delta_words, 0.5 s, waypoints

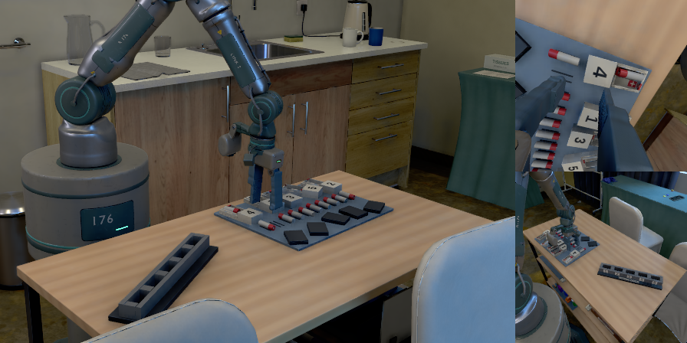R 14 640 1678, -6 100 5, -73 -8 67, 56. Base. Camera 697, 1 32 95, 100 -2 0

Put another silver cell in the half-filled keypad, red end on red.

R right 56 down 4 near 14 tipaway 3 cw 2 tipleft 3 B501499500
